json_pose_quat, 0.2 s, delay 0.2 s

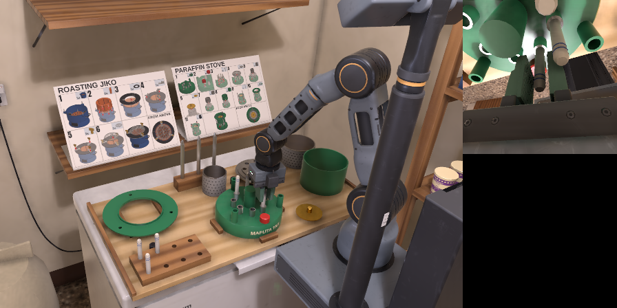R 366 105 133, 0 0 -100, -18 -98 0, 20. Base. Camera -493 789 925, 72 -47 -52, -52 -85 5
{"arm": {"position": [0.366, 0.105, 0.133], "rotation": [0.001, -0.996, 0.090, -0.002], "gripper": 0.020}, "base": [0.000, 0.000, 0.000]}

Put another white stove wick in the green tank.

{"arm": {"position": [0.367, 0.111, 0.178], "rotation": [0.001, -0.996, 0.090, -0.003]}}
